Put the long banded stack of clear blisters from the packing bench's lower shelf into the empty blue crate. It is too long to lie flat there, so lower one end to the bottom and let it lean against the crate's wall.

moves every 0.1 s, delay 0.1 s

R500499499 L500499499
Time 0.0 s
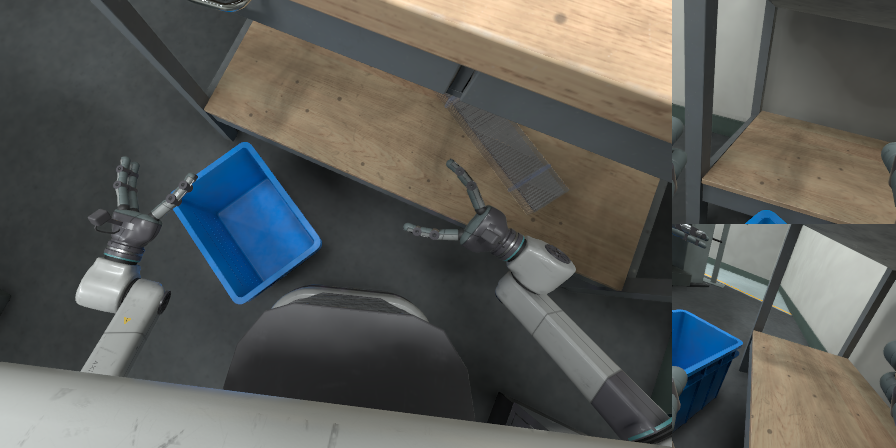C581 R539649284418507557549458576126t500425646i512574647m488574647e613600171 L404640295526507596596486475126t500575645i512426647m488426647e397587157

R505502503502499498500
R514506508504496494500
R520510513507494491500
R523512515509492489500 L500498500
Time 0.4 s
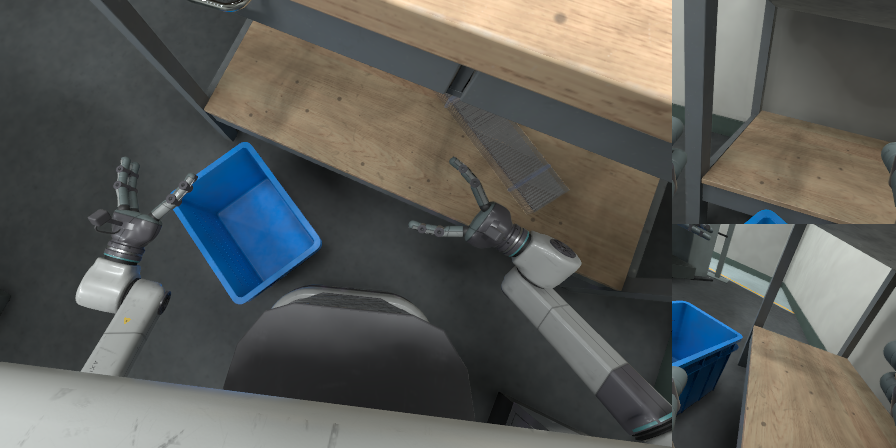C581 R545652288416510553541448575126t500425646i512574647m488574647e616600176 L404640295526507596596486475126t500575645i512426647m488426647e397587157

R524512515510491487500
R523511515510491486500
R521510514510491486500
R520510513510491486500
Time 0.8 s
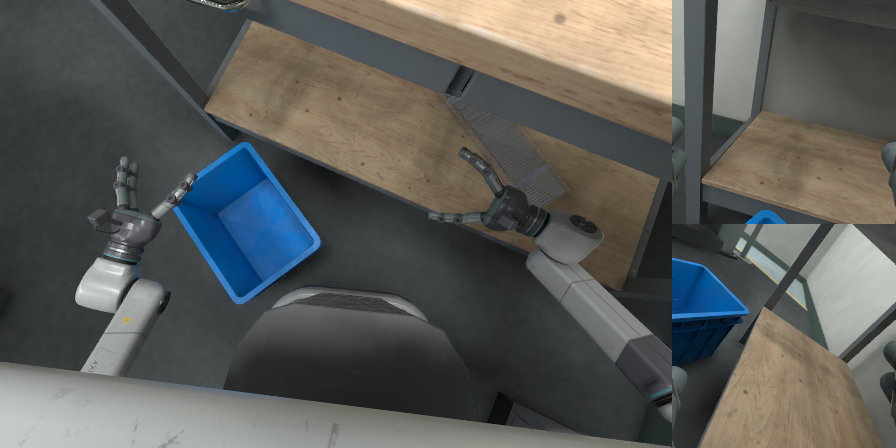C581 R553657293412519545522434571126t500425646i512574647m488574647e621599186 L403640295526507596596486475126t500575645i512426647m488426647e397587157

R520509512511491486500
R518509511511491486500
R517508511510491486500
R517508511510491486500
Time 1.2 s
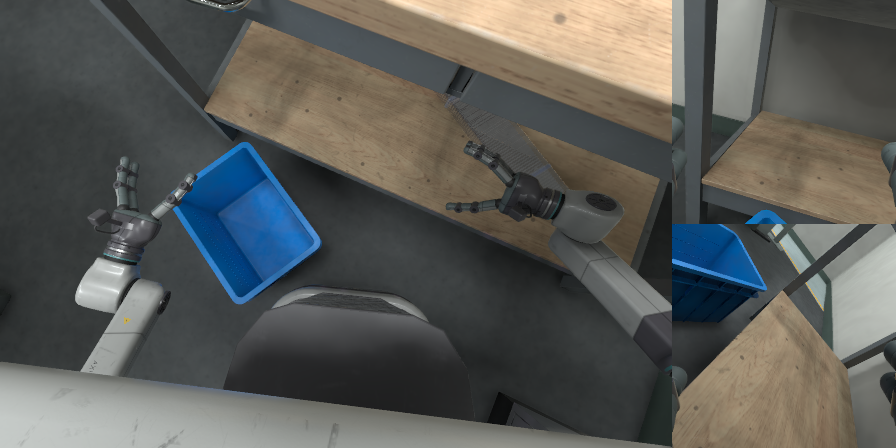C581 R561662298412530537499421561126t500425646i512574647m488574647e624598194 L403640295526507596596486475126t500575645i512426647m488426647e397587157

R517507511510491486500
R516507510510491486500
R516507510511491486500
R515507510511491486500
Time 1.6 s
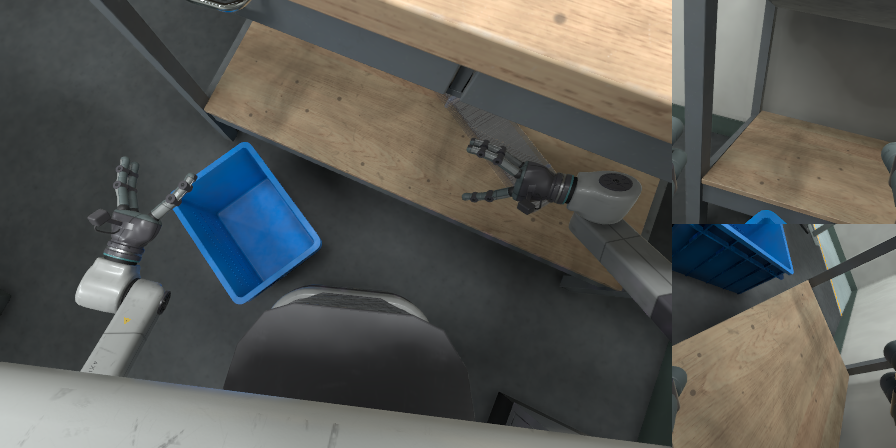C581 R568666302415542531475415547126t500425646i512574647m488574647e627597201 L403640295526507596596486475126t500575645i512426647m488426647e397587157

R514507510510490486500
R515506510510490486500
R515507509510491486500
R515507510511491486500
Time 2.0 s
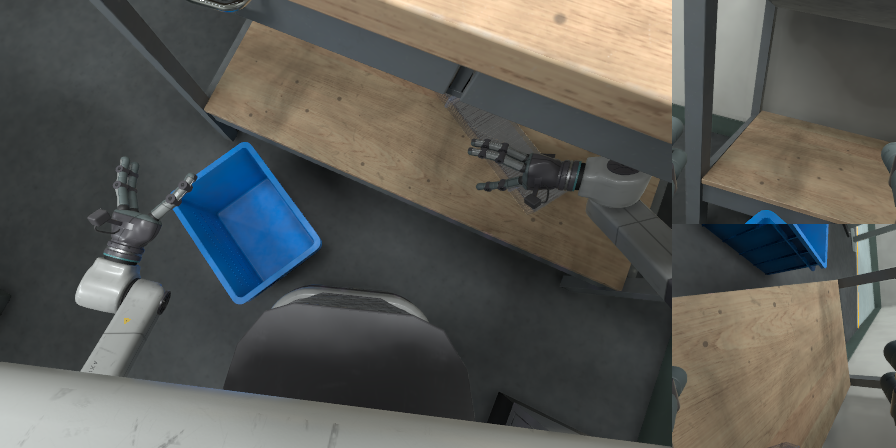C581 R574670307420554527453417529126t500425646i512574647m488574647e628595207 L403640295526507596596486475126t500575645i512426647m488426647e397587157

R515506510511491486500
R515506509510491486500
R515507509510491486500
R515507510511491486500
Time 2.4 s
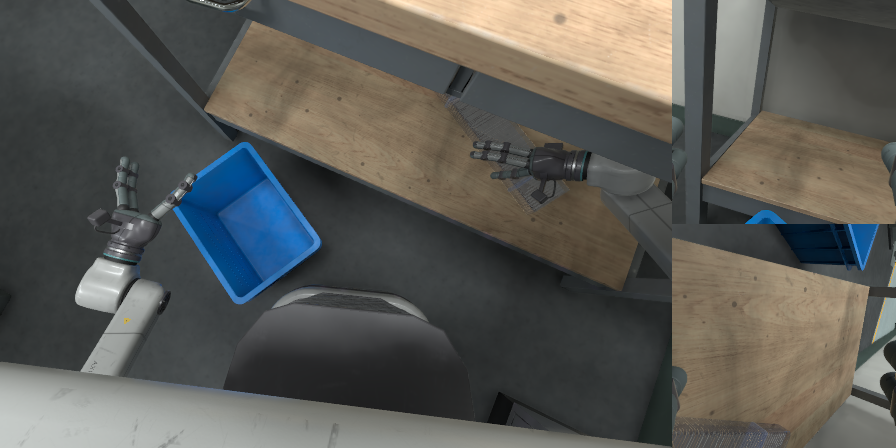C581 R581673311429565526435425509126t500425646i512574647m488574647e629594211 L403640295526507596596486475126t500575645i512426647m488426647e397587157

R515507510511491486500
R515506510511491486500
R515507510510491486500
R516507510510491486500
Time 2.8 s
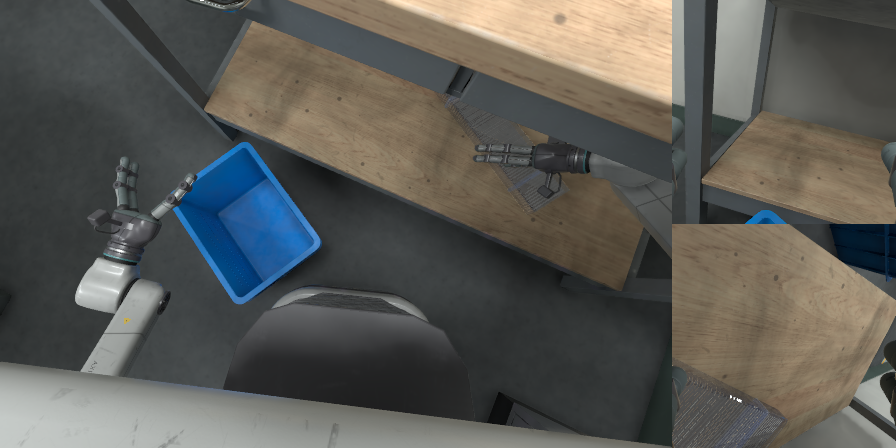C581 R588678316440575529420441487126t500425646i512574647m488574647e629593214 L403640295526507596596486475126t500575645i512426647m488426647e397587157

R517508511511491486500
R517508511511491486500
R517509511511491486500
R518509511511491486500
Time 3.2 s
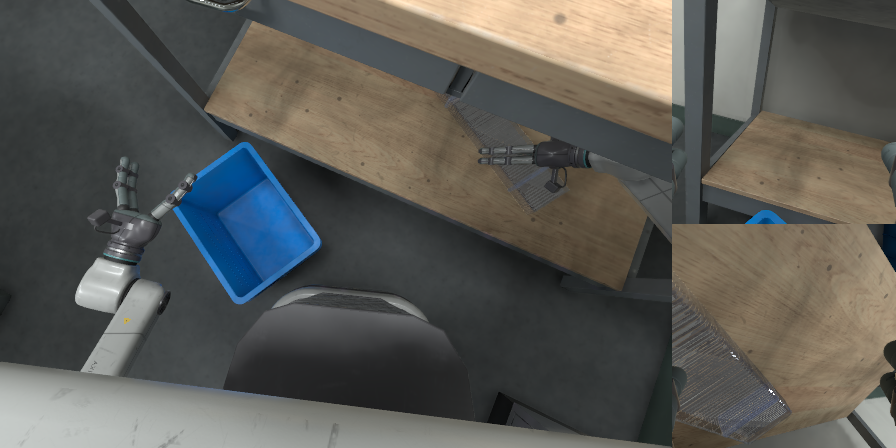C581 R595681320450580533414459470126t500425646i512574647m488574647e629593216 L403640295526507596596486475126t500575645i512426647m488426647e397587157

R520510512510491486500
R522510513510491485500
R522510513510492486500
R521510513509493488500
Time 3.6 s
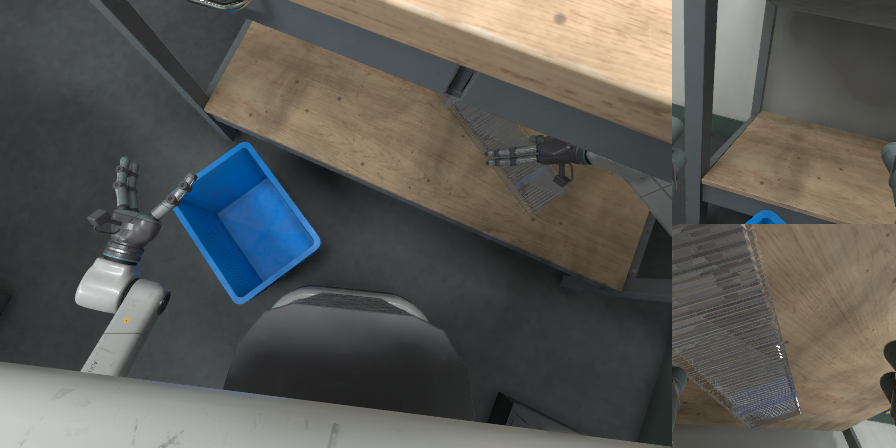C581 R604686326462584539413482454126t500425646i512574647m488574647e628594219 L403640295526507596596486475126t500575645i512426647m488426647e397587157

R518509512507494491500
R516507510506495493500
R511504507504497495500
hold
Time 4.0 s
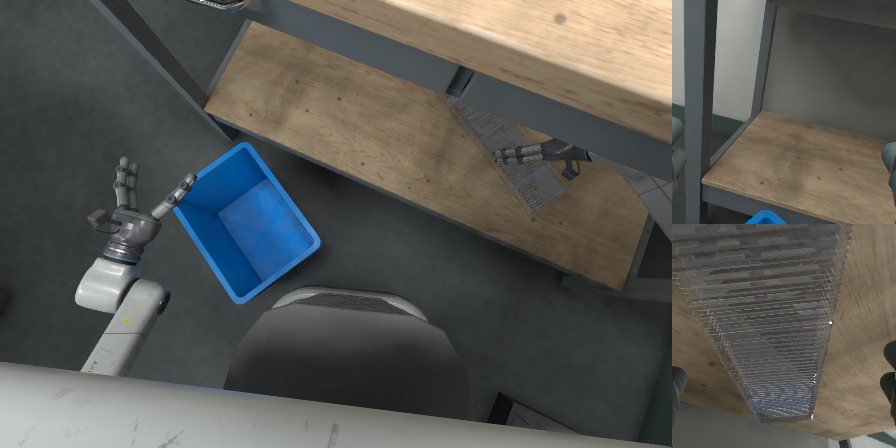C581 R611690331468584544416496447126t500425646i512574647m488574647e625597221 L403640295526507596596486475126t500575645i512426647m488426647e397587157

R501499500
hold
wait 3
R499497499
R499496499
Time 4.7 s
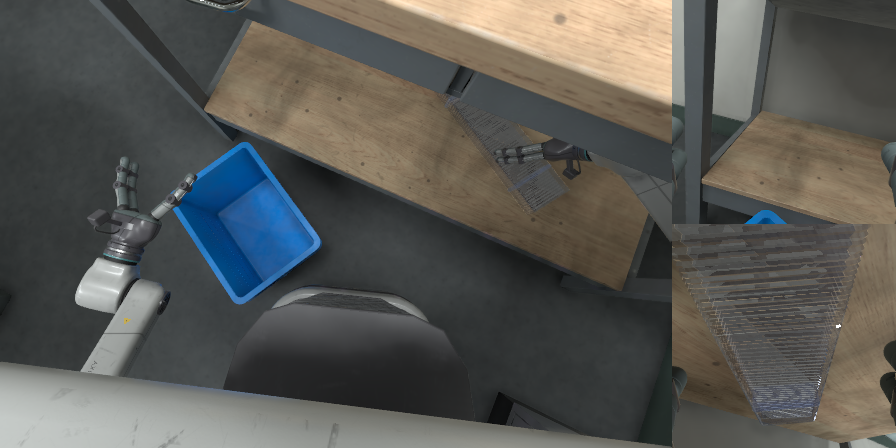C581 R611690331468584544415496447126t500425646i512574647m488574647e625597222 L403640295526507596596486475126t500575645i512426647m488426647e397587157

R500497499
hold
hold
R497507504501500499500
R494516509
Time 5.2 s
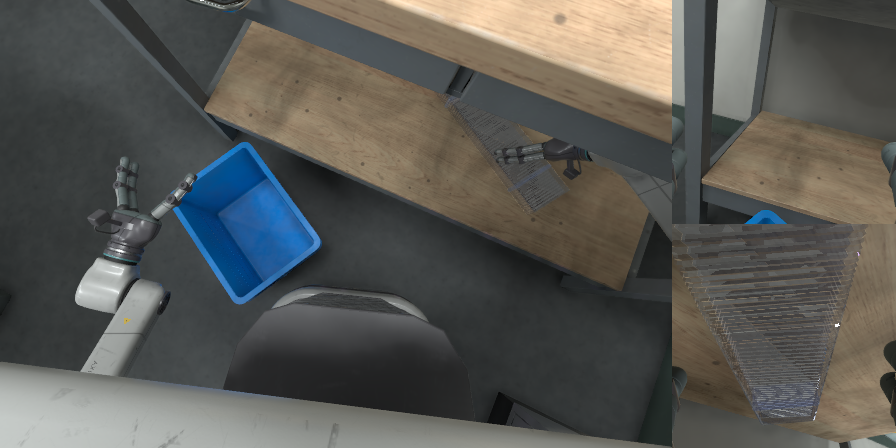C581 R611691331469584544415496447126t500425646i512574647m488574647e624597222 L403640295526507596596486475126t500575645i512426647m488426647e397587157

R490524513
R491524516
R491523514
R493518511
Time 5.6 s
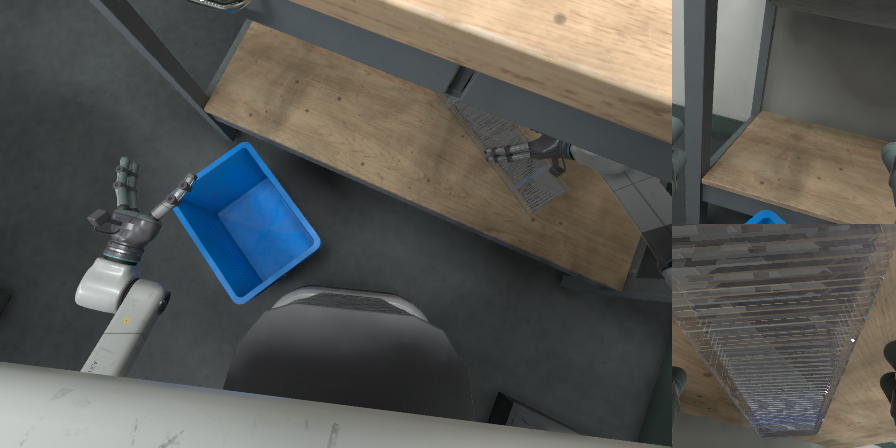C581 R608701336468584545416497447126t500425646i512574647m488574647e615604231 L403640295526507596596486475126t500575645i512426647m488426647e397587157

R495513508
R496509506t500503500i500497500m500498500
R498504503t500505500i500495500m500495500
R498501501t500502500
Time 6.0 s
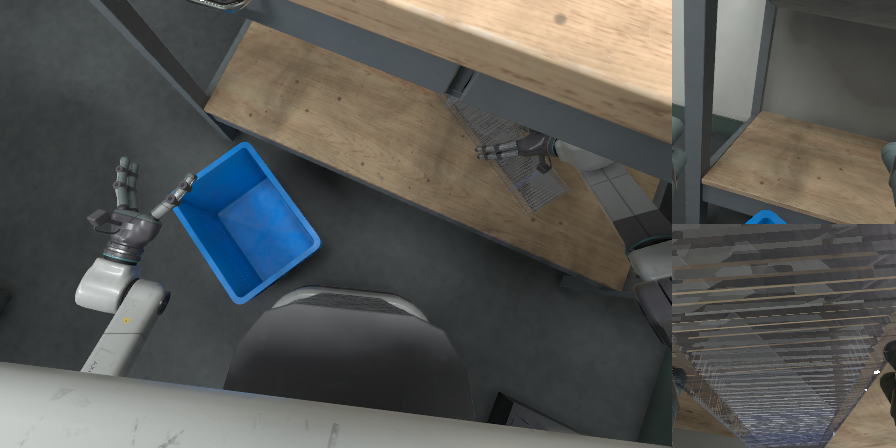C581 R606706340469584545415497447126t500426645i512572647m488572647e609606236 L403640295526507596596486475126t500575645i512426647m488426647e397587157

Rt500498500i500496500m500496500
R500499499i500501500m500496500
Rm500496500
Rm500496500
Rt500506502i500495501m500498501
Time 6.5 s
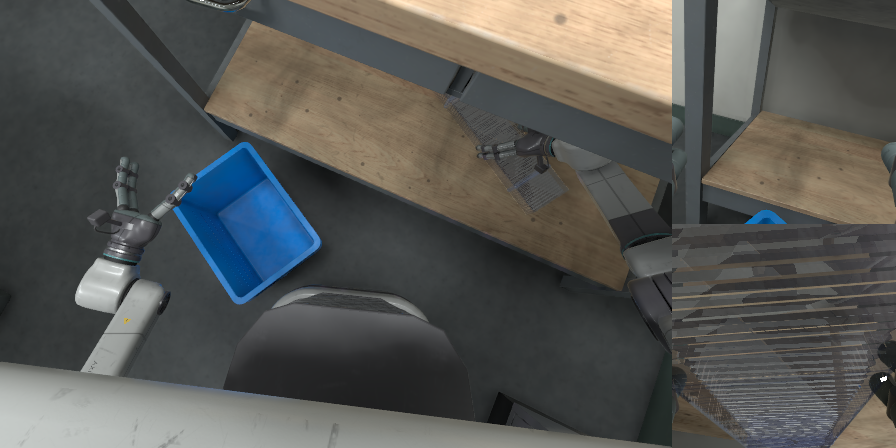C581 R606707340469584545415497447125t500425645i512570647m488566647e609606236 L403640295526507596596486475126t500575645i512426647m488426647e397587157

Rt500516505i500488503m500491503
Rt500524506i500482504m500484503 L501500500500501500500
Rt500524505i500482504m500480503 L506504501500504502500
R499497499t500522504i500482503m500478503 L511507503499508505500
R496490498i500481503 L515510504498512507500
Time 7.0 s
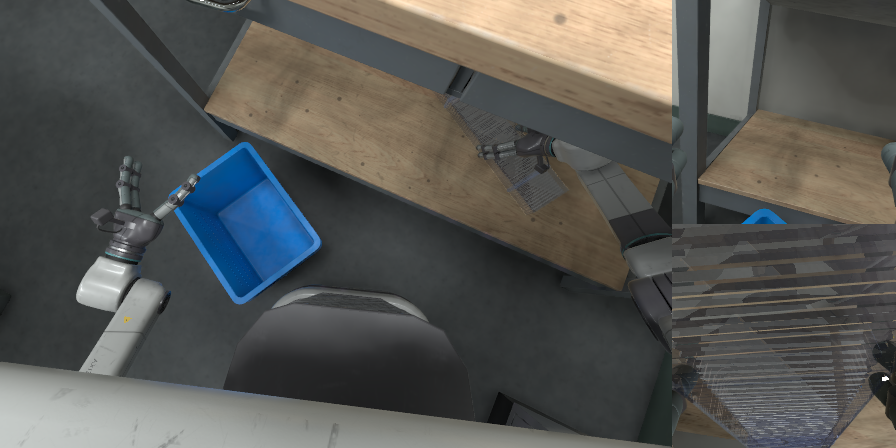C581 R606707340469584545415497447116t500432647i512566647m488565647e609606236 L406642296531509595595489470126t500575645i512426647m488426647e393587159

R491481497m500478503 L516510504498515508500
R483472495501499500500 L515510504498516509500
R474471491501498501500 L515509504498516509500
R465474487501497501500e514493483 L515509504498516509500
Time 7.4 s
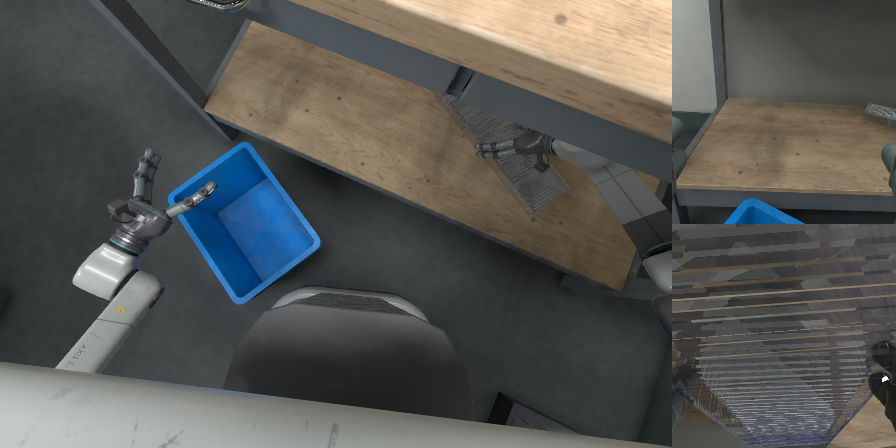C581 R599698337469584545416497446116t500432647i512565647m488565647e617602229 L413647297549516585587499450126t500575645i512426647m488426647e379584168

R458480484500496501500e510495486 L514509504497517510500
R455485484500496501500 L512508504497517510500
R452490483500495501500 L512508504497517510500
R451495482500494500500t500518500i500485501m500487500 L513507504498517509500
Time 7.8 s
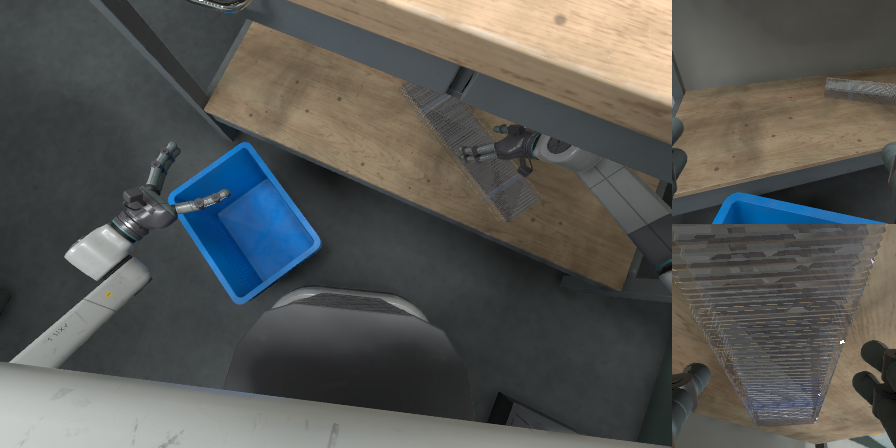C581 R581692331466584543419497441083t500449650i512551650m488547650e621600224 L419651299565527571572508431126t500575645i512426647m488426647e366578182

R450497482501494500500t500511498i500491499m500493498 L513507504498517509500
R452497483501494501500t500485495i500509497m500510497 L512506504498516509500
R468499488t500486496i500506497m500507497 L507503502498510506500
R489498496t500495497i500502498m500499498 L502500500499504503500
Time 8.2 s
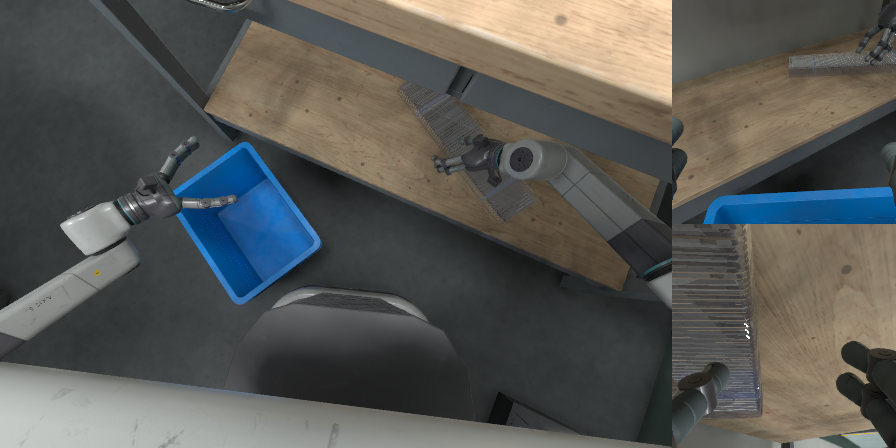C581 R563692324462583541424497436088t500445647i512551648m488549648e620601223 L424654300575537555555513417126t500575645i512426647m488426647e357573197

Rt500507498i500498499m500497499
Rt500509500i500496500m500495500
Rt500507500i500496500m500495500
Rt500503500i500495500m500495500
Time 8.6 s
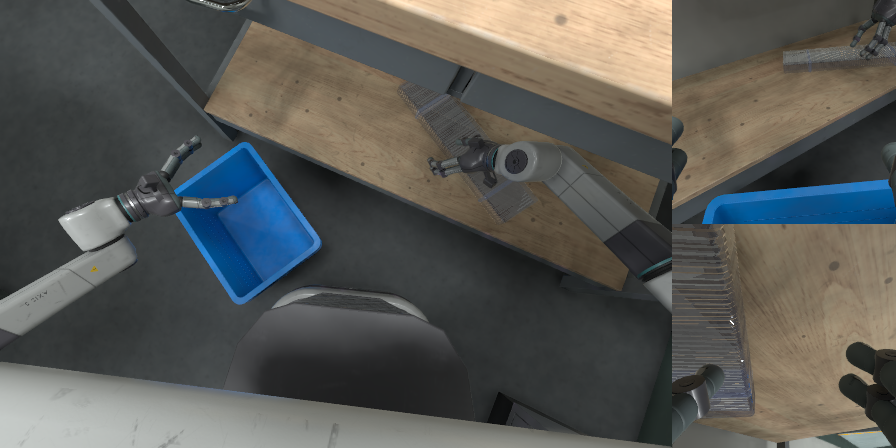C581 R563692324462583541424497435075t500453646i512547647m488543647e620601223 L424655300575538554554513417126t500575645i512426647m488426647e357572198

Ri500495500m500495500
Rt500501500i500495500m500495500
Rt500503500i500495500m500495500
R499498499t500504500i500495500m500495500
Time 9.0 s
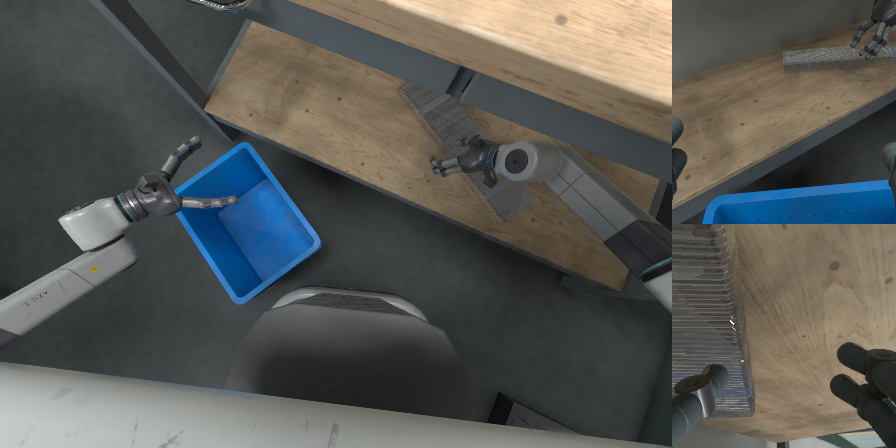C581 R563692324462583541424497435067t500455646i512542647m488537647e620601223 L424655300575538554554513417126t500575645i512426647m488426647e357572198

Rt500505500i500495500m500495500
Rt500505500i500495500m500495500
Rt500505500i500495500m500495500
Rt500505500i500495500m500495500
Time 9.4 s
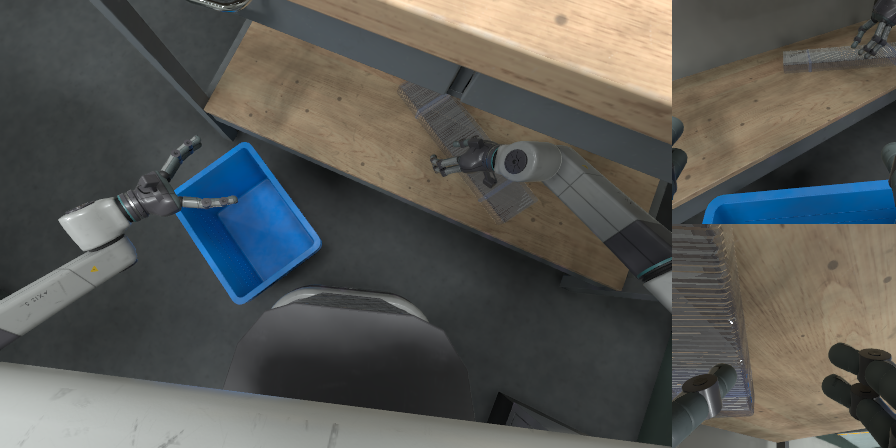C581 R562692324462583541424497435056t500461646i512536647m488532647e620601223 L424655300575538554554513417126t500575645i512426647m488426647e357572198

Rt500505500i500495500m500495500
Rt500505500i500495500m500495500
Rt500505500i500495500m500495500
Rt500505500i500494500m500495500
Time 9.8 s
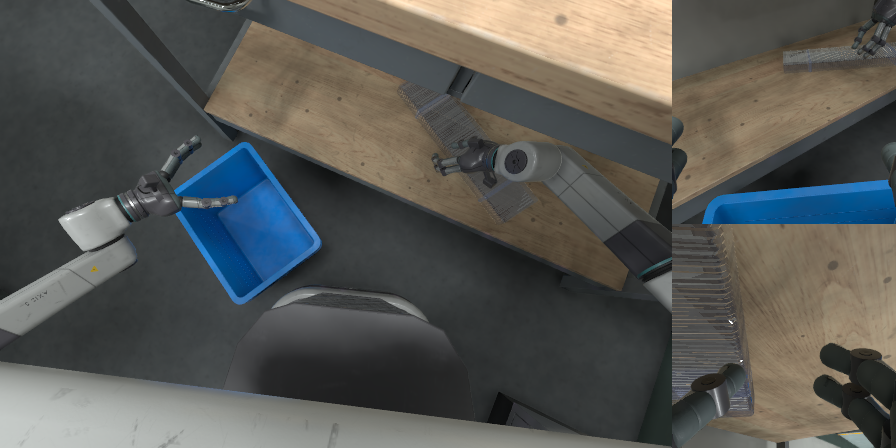C581 R562692324462583541424497435044t500467646i512530647m488526647e620601223 L424655300575538555554513417126t500575645i512426647m488426647e357572198

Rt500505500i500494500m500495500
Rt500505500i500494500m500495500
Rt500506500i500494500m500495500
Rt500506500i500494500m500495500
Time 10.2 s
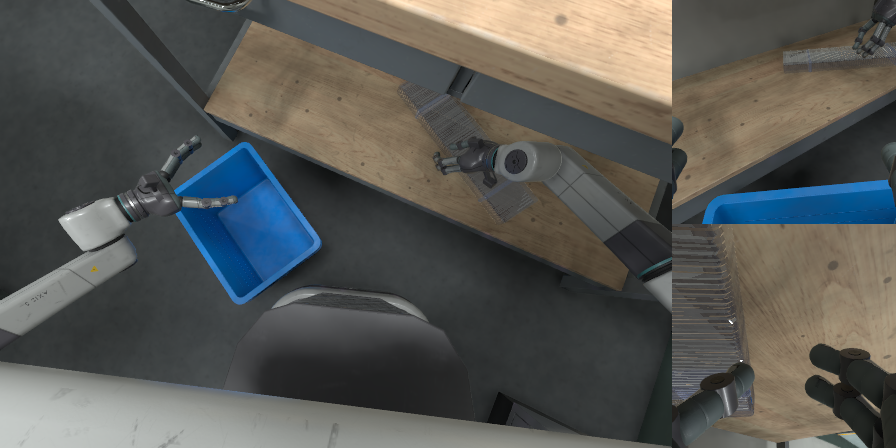C581 R562692324462583541424497435031t500473646i512523647m488520647e620601223 L424655300575538555554513417126t500575645i512426647m488426647e357572198

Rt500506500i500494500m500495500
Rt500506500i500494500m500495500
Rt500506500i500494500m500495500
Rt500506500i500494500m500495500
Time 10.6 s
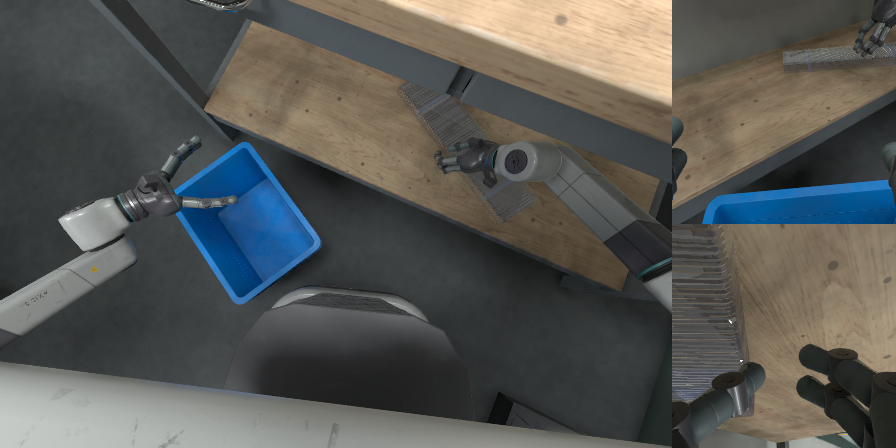C581 R562692324462583541424497435016t500482646i512515647m488514647e620601223 L424655300575538555554513417126t500575645i512426647m488426647e357572198

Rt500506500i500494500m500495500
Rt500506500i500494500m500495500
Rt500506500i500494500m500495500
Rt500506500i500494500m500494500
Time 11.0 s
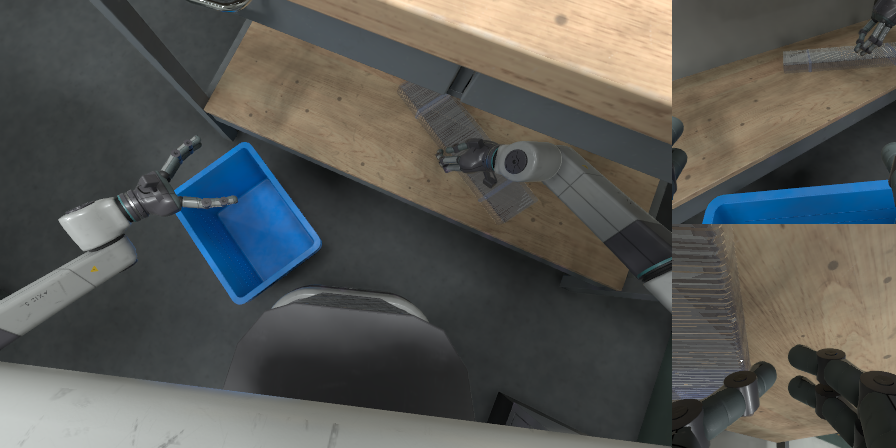C581 R562692324462583541424497435004t500488646i512509647m488509647e620601223 L424655300575538555554513417126t500575645i512426647m488426647e357572198

Rt500499500i500503500m500503500
R502498500t500491500i500510500m500511500
R505497500t500485500i500516500m500516500
R506496500500501500500t500483500i500518500m500518500
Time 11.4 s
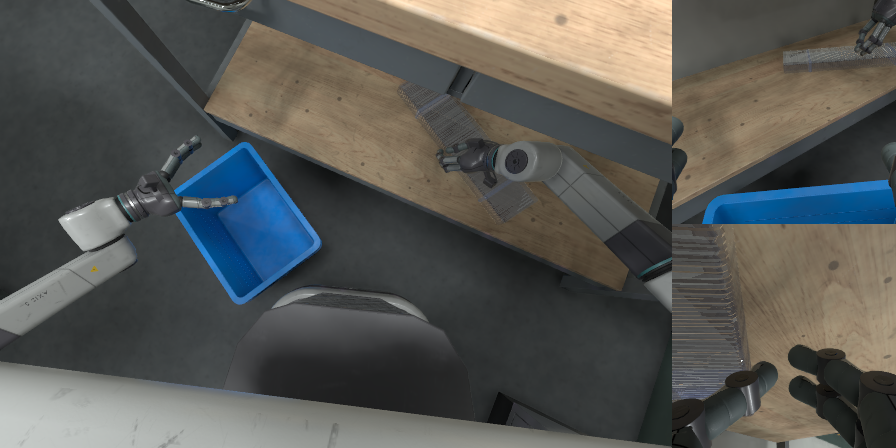C581 R564691324462583541424497435022t500479646i512519647m488518647e621601223 L424655300575538555554513417126t500575645i512426647m488426647e357572198

R506496499t500483500i500518500m500519500
R506496499t500482500i500518500m500519500
R506496499t500482500i500519500m500519500
R505496500t500482499i500519499m500519499
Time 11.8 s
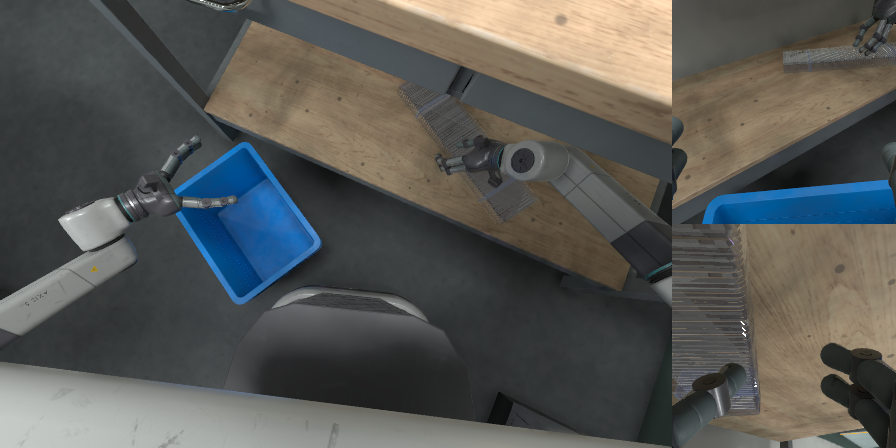C581 R566690324462583541423497436061t500460646i512538647m488538647e622600222 L424655300575538555554513417126t500575645i512426647m488426647e357572198

R505496500500501501500t500482499i500519499m500518499
R506496500t500483500i500518500m500518500
R506496499t500482500i500518500m500517500
R506497499499501500500t500482500i500516500m500516500
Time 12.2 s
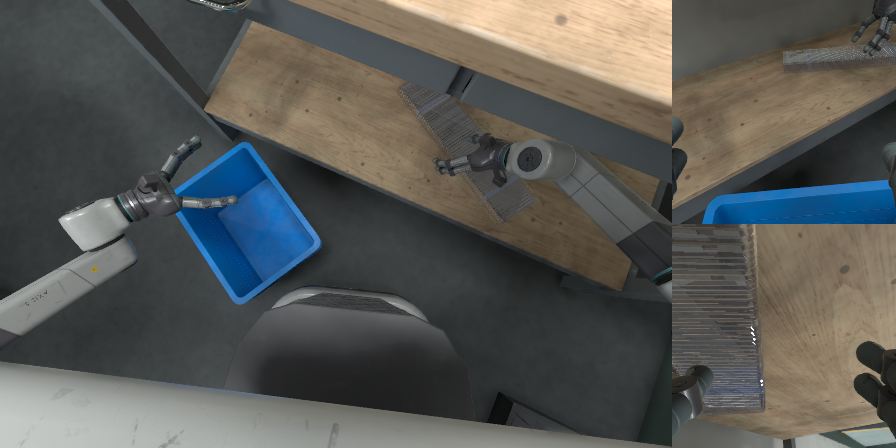C581 R568689324462583541423496437106t500438646i512561647m488561647e623599222 L424655300575538555554513417126t500575645i512426647m488426647e357572198

R507497499t500488500i500512499m500511500
R508497500m500508500
R509497499500501500500t500498500i500503500
R509497499m500501500
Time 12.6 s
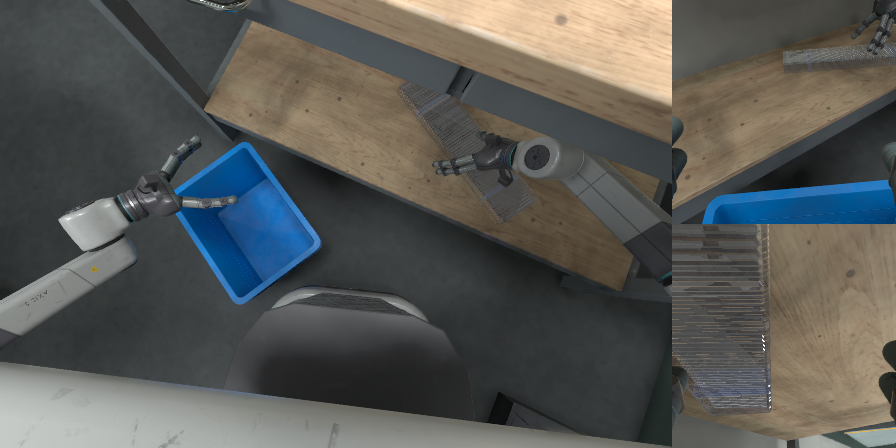C581 R571689324463583541422496438126t500425646i512574646m488574647e624598221 L424655300575538555554513417126t500575645i512426647m488426647e357572198

R508496499499501500500
R508497500499501500500
R508497500
R509497500500502500500
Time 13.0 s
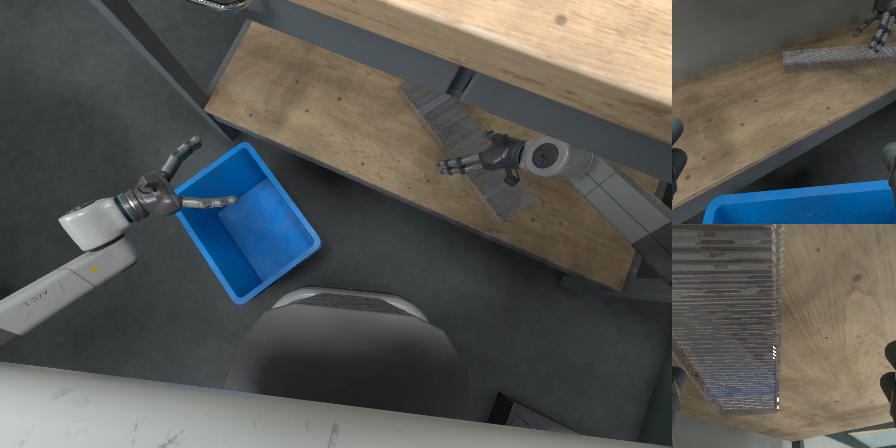C581 R575688324463584541421495439126t500425646i512574647m488574647e625597221 L424655300575538555554513417126t500575645i512426647m488426647e357572198

R509496500
R509497500
R508498499499501499500
R507499499
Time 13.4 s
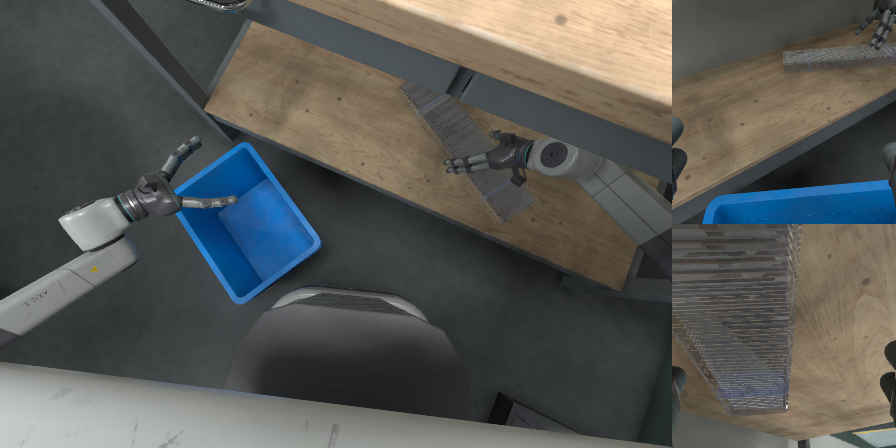C581 R578688324464584541420495441126t500425646i512574647m488574647e626596220 L424655300575538555554513417126t500575645i512426647m488426647e357572198

R506499500500501499500
R507500499
R507500499499502499500
R507500500
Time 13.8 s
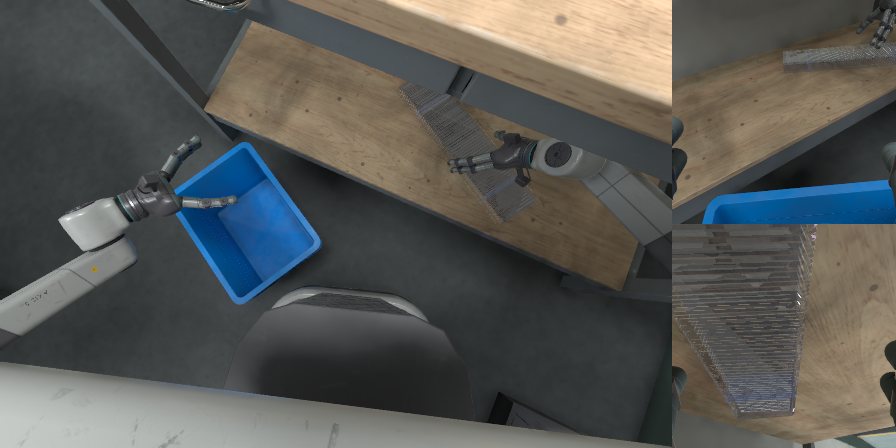C581 R581688324466585541419495442126t500425646i512574647m488574647e626596220 L424655300575538555554513417126t500575645i512426647m488426647e357572198

R506499500
R507500499500501499500
R507500499
R507500499499501499500
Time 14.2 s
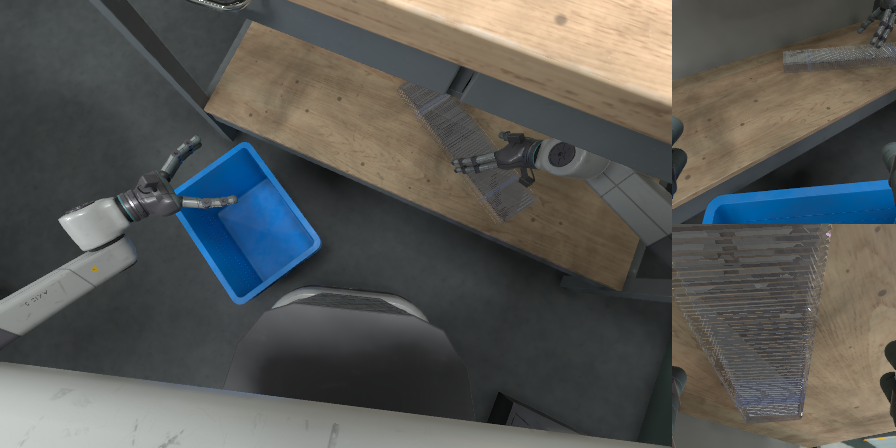C581 R584688324468585541418496443126t500425646i512574647m488574647e627595220 L424655300575538555554513417126t500575645i512426647m488426647e357572198

R506500500
R505500500500501500500
R504500499500501500500
R503500499
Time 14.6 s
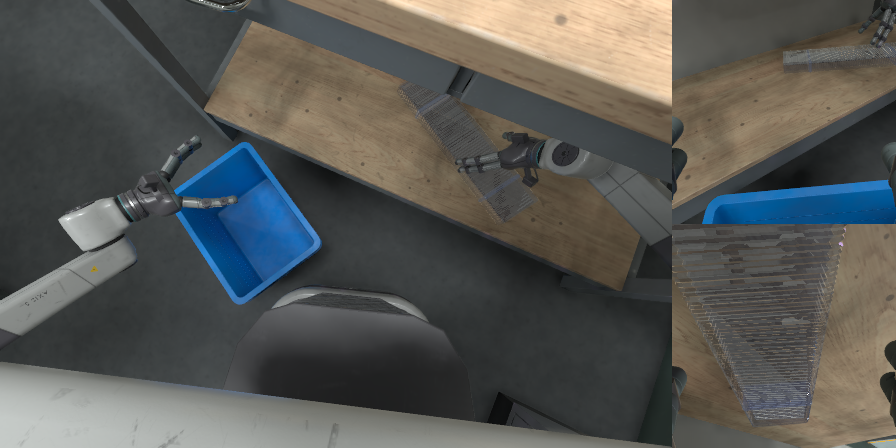C581 R586689324469586541417496444126t500425646i512574647m488574647e627595220 L424655300575538554554513417126t500575645i512426647m488426647e357572198

R503500500
R503501500500501500500
R503501499
R504500499500501499500
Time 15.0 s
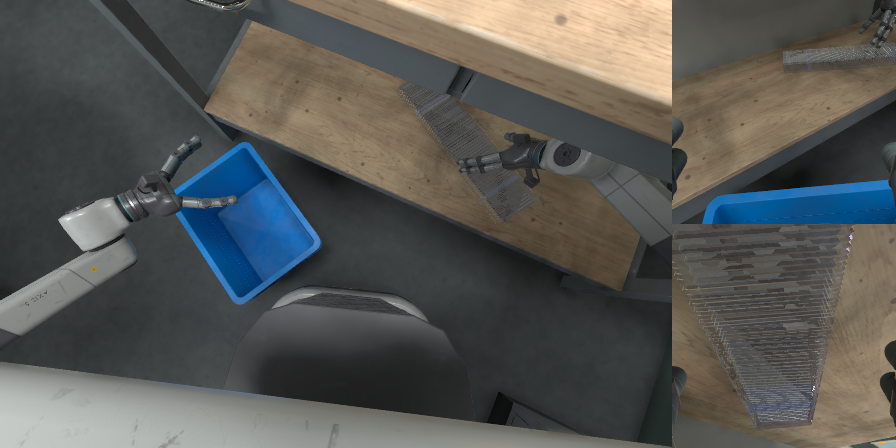C581 R587690324469586541417496445126t500425646i512574647m488574647e627595220 L424655300575538555554513417126t500575645i512426647m488426647e357572198

R504500500
R503500500
R503501499
hold
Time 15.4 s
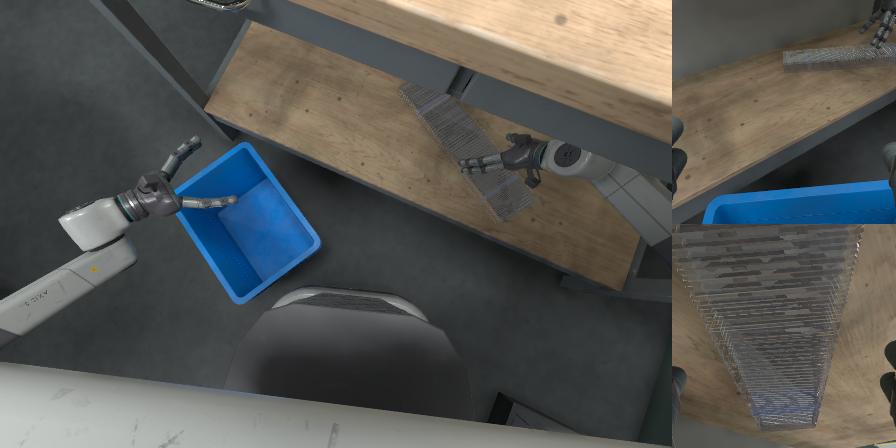C581 R589691324470586541416497446126t500425646i512574647m488574647e627595220 L424655300575538555554513417126t500575645i512426647m488426647e357572198

hold
R500498500
hold
R500499501
R497509505499500500500
R493521511
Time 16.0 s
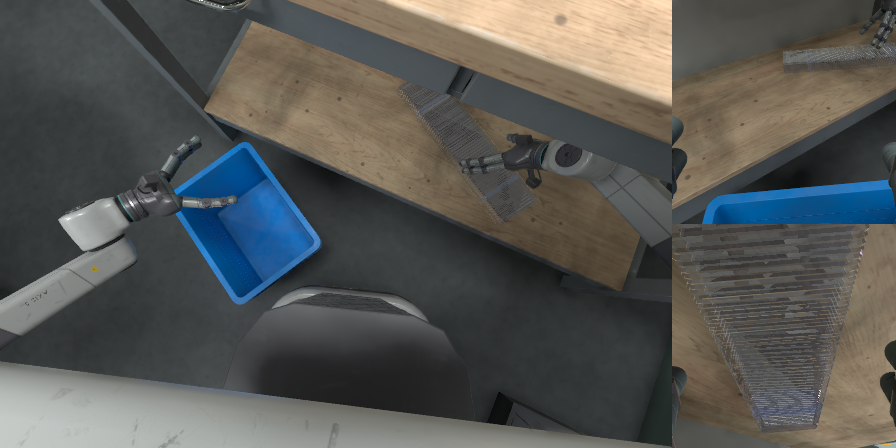C581 R589691325470586541416497446126t500425646i512574647m488574647e626596221 L424655300575538555554513417126t500575645i512426647m488426647e357572198

R490529514
R490530515500499499500
R492524512
R494516510t500502500i500497500m500498500
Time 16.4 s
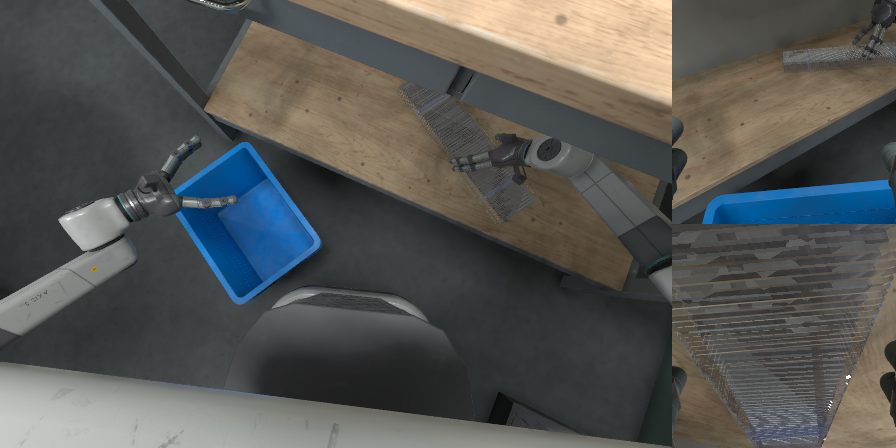C581 R585703330470587539417496445126t500425646i512574647m488574647e615604228 L424655300575538554554513417126t500575645i512426647m488426647e357572198

R497508505t500505500i500495500m500495500
R499502501t500502500
R500500499t500498500i500496500m500496500
Ri500496500m500496500
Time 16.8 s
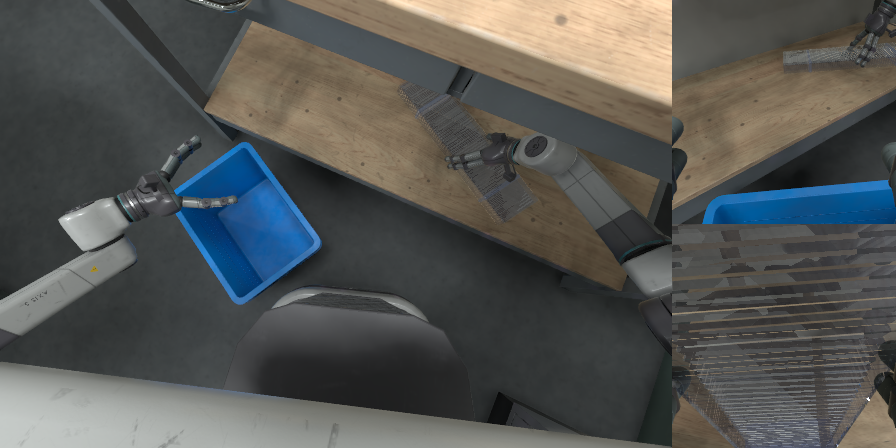C581 R584707332470587540417497445124t500427646i512569647m488569647e613605230 L424655300575538555554513417126t500575645i512426647m488426647e357572198

Rt500499500i500501500
Rm500497499
Rm500500499
Rt500510504i500491502m500494502
Rt500522506i500482503m500485503
Rt500531506i500476503m500477503
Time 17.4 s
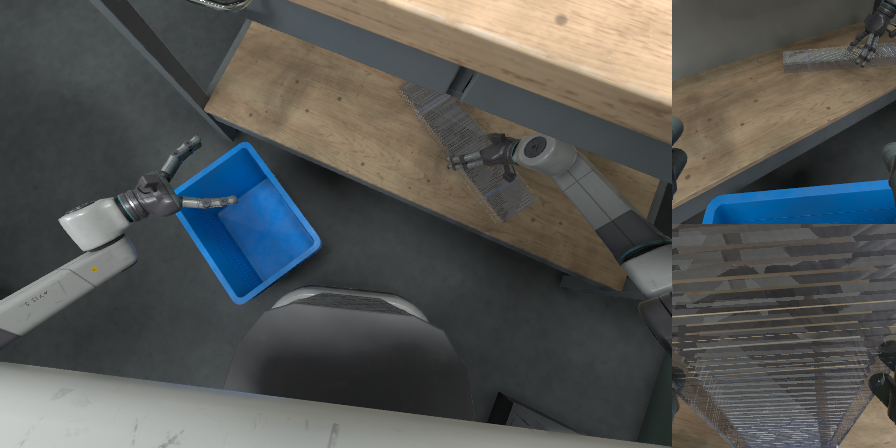C581 R584707332471587540417497445122t500427646i512567647m488565647e613605230 L424655300575538555554513417126t500575645i512426647m488426647e357572198

R500498499t500529506m500476503
R500491499t500525505m500475503
R499482499i500478504m500474503
R496472499
